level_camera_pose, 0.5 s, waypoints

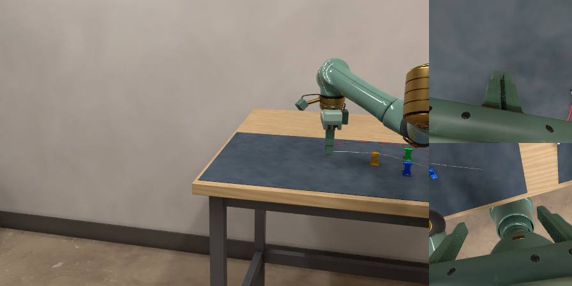R 680 234 1105, 0 100 0, 95 0 -33, 110. L 314 469 1379, 1 100 0, 12 0 99, 5. Camera 505, 0 31 95, 100 1 0
R670559526500600500595500467110 L578617595501600500512500599005

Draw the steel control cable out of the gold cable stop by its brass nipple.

L551616593500600500493500600000
